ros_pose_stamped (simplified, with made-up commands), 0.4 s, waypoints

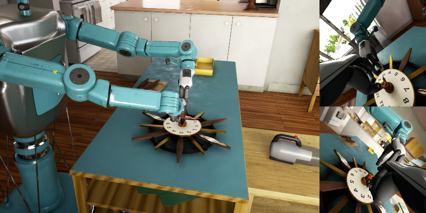R 655 53 105, 5 30 -95, 18 94 31, 0, tips 21 44 81, 17 48 124, 6 43 74. L 663 124 149, 0 -9 -100, -17 98 -9, 27, tips 15 -26 124, 24 -68 125, 7 -68 125. Base. Camera 772 -873 655, -18 87 -47, 98 21 1
right_pose: {position: {x: 0.6549, y: 0.0530, z: 0.1054}, orientation: {x: 0.092, y: 0.984, z: 0.155, w: 0.013}}
right_gripper: {position: 0.0000}
right_thumb: {thumb_x: 0.0212, thumb_y: 0.0442, thumb_z: 0.0806}
right_index: {index_x: 0.0173, index_y: 0.0475, index_z: 0.1245}
right_middle: {middle_x: 0.0063, middle_y: 0.0433, middle_z: 0.0742}
left_pose: {position: {x: 0.6630, y: 0.1237, z: 0.1493}, orientation: {x: 0.086, y: -0.995, z: 0.047, w: 0.002}}
left_gripper: {position: 0.0266}
left_thumb: {thumb_x: 0.0151, thumb_y: -0.0261, thumb_z: 0.1244}
left_index: {index_x: 0.0238, index_y: -0.0677, index_z: 0.1253}
left_middle: {middle_x: 0.0068, middle_y: -0.0677, middle_z: 0.1252}
base: {forward: 0.0000, left: 0.0000, turn_left: 0.000}

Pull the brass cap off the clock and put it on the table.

right_pose: {position: {x: 0.6552, y: 0.0525, z: 0.1052}, orientation: {x: 0.092, y: 0.984, z: 0.154, w: 0.013}}
right_thumb: {thumb_x: 0.0218, thumb_y: 0.0447, thumb_z: 0.0810}
right_index: {index_x: 0.0173, index_y: 0.0473, index_z: 0.1245}
right_middle: {middle_x: 0.0066, middle_y: 0.0432, middle_z: 0.0739}
left_pose: {position: {x: 0.6656, y: 0.1207, z: 0.1382}, orientation: {x: 0.042, y: -0.998, z: 0.047, w: -0.001}}
left_gripper: {position: 0.0269}
left_thumb: {thumb_x: 0.0148, thumb_y: -0.0261, thumb_z: 0.1245}
left_index: {index_x: 0.0240, index_y: -0.0674, index_z: 0.1257}
left_middle: {middle_x: 0.0068, middle_y: -0.0679, middle_z: 0.1252}
base: {forward: 0.0000, left: 0.0001, turn_left: 0.000}
